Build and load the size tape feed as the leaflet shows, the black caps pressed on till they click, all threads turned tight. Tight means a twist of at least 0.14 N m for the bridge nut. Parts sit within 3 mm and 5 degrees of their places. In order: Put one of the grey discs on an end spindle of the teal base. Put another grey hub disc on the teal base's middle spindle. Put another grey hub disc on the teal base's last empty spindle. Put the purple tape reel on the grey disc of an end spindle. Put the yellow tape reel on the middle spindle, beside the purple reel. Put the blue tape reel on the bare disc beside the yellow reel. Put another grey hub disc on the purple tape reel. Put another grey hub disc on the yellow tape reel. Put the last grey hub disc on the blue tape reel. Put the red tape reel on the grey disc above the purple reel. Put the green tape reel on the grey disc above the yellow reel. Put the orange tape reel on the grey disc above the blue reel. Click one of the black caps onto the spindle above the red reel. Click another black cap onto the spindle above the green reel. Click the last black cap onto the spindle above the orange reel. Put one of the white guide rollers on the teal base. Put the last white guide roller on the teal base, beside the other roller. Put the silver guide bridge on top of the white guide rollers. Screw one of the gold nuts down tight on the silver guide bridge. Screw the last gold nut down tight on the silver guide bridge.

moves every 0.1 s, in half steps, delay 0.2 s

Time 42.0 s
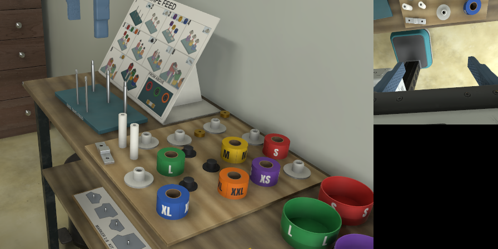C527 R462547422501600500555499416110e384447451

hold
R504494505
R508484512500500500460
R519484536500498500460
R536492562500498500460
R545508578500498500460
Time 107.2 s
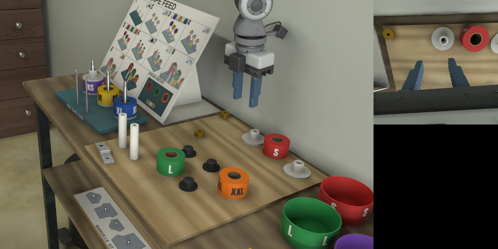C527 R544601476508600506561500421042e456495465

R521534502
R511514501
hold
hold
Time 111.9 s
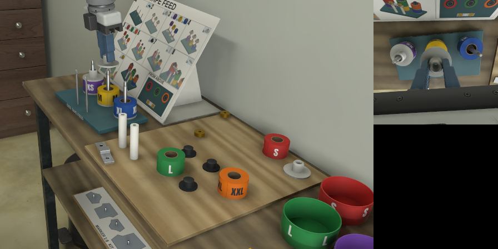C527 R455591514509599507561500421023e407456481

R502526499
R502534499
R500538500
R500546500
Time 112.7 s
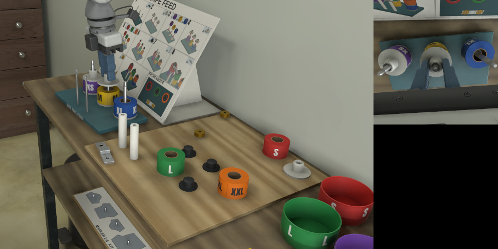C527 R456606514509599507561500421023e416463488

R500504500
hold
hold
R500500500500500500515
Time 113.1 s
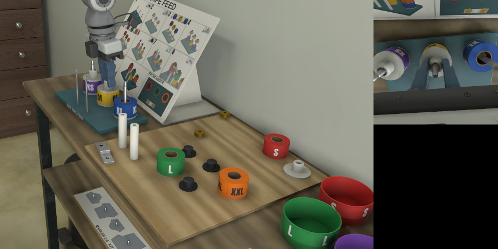C527 R456609514510599507561500421023e420465490

hold
hold
hold
hold
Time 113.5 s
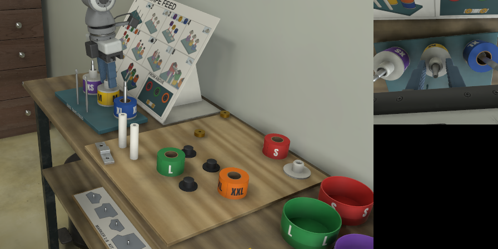C527 R456609514510599507561500421034e420465490

hold
R500484500
R500464500
R507436494501502498500
R519418488501502498504
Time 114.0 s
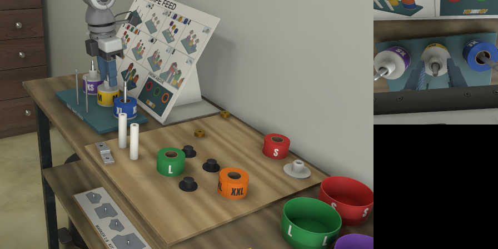C527 R456607514509599507561500421038e419465489

R542422475501502498500
R564438462501504498500
R582462452501504498500
R588482446501504496500
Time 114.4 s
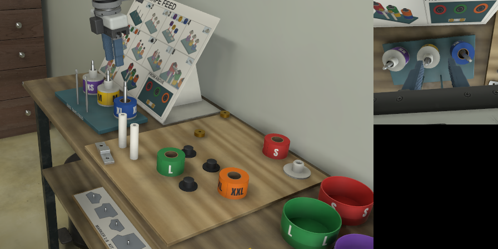C527 R460592511511599508560500420042e410457480

R591496443501504496500
R591500443503504495500
R591500443
R591500443501504496500
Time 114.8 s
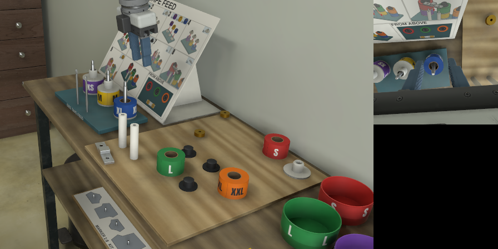C527 R479587500514599509557499418042e415458474

R592500445501504496500
R592500445503504495500
R591500443503504495500
R590500444501504496500
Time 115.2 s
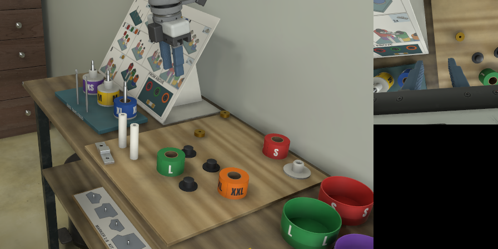C527 R501587486517598510555499417042e425463468

R590500444501504498500
R591500443501504498500
R591502443503504495500
R590506446503504495500
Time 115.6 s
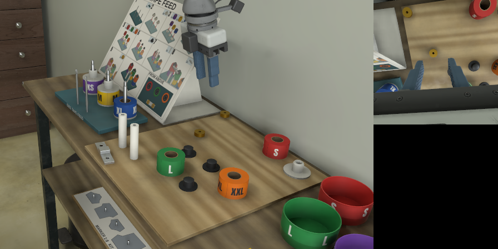C527 R518587475519598511553499415042e436471462

R590514446501504496500
R588524446501504496500
R584538447503504495500
R581548450503504495500
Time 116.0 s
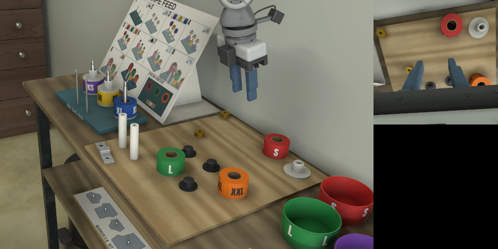C527 R538588462522597512551499414042e447482456

R575558452503504495500
R571564458
R564562462501502496500
R555556467501504496500
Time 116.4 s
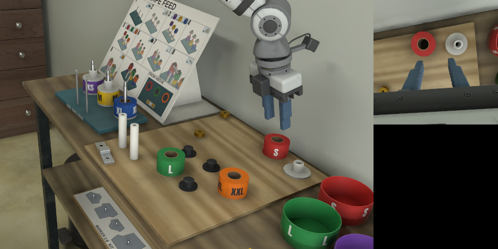C527 R556598451525596513548500412042e459500450

R541538475
R525522484501502498500
R511510495
hold
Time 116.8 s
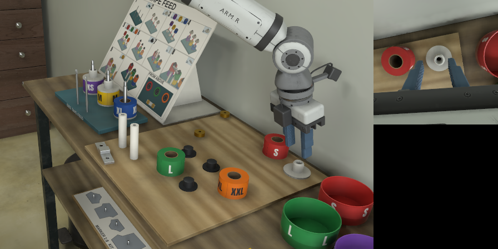C527 R569610443527595514546500411042e466520446

hold
hold
R499514498
R499528498
R499538498
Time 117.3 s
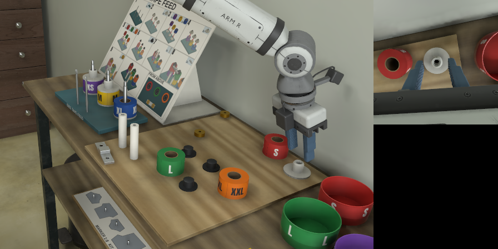C527 R569611442527595514546500411042e467523445

R500536500500500500475
R500524500
R500508500
hold
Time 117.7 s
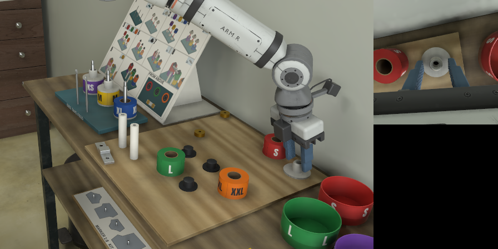C527 R569618442527595514546500411042e468528445

R500500500
hold
hold
hold
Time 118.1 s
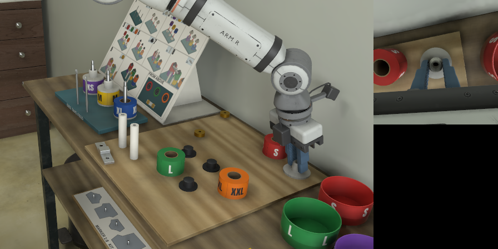C527 R569620442527595514546500411023e468529445

hold
R500484500
R496466501
R483440507500498500500
R465424517500496500500
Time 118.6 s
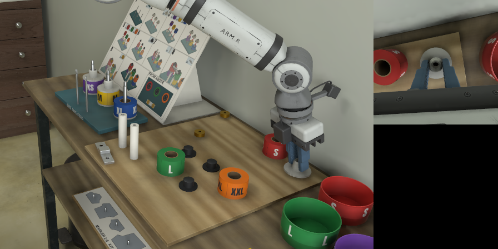C527 R569617442527595514546500411023e468528445

R442430530500496500500
R421448543500494500500
R410468548
R406480547501496502500
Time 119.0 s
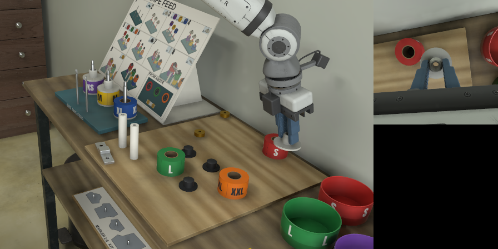C527 R562605446528595514548499412023e463509447

R404488550501494502500
R404488550
R404488550501496502500
R406488547501494502500
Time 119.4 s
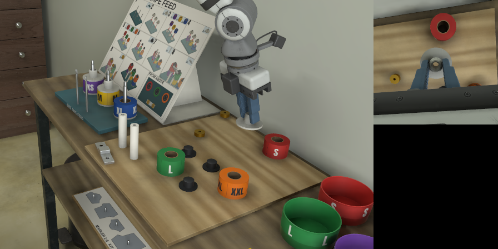C527 R540599458527595515551499414023e452489452

R406488549
R406488549500496500500
R404488550500494500500
R404488550
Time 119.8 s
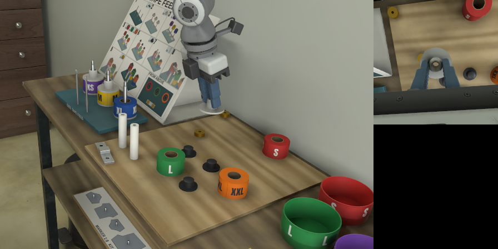C527 R519597469527595516554500416023e441475458

R406488549501496502500
R406488549501494502500
R406490549
R408490549500496500500
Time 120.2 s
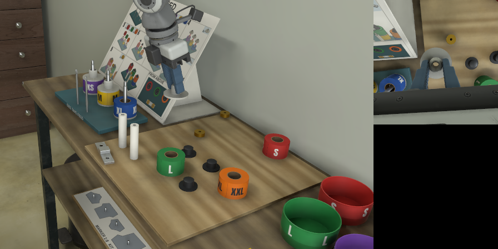C527 R499594480526595517557499418023e430465463

R413488545500496500500
R422490540501496502500
R436492532501496502500
R451494525
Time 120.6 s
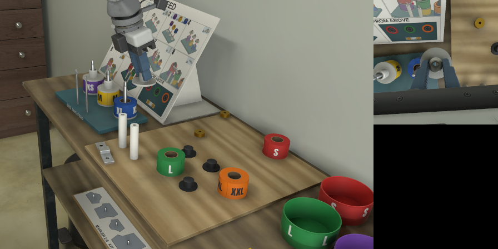C527 R479592491526595518559499419023e418458468

R466496519500498500500
R480496510
R491498505
hold
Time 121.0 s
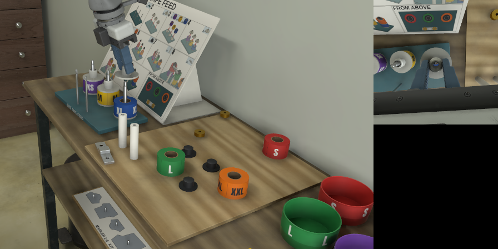C527 R470591496525595518561499420023e411455470

hold
hold
R502512499
R504526499
R502534499
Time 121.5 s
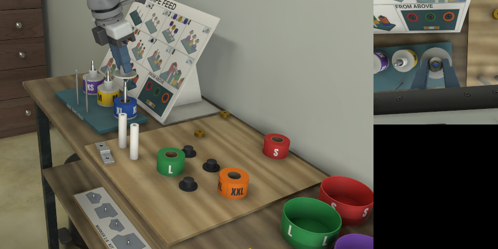C527 R469591496525595518561499421023e410455470

R500536500
R498536501
R500536500
R502536499
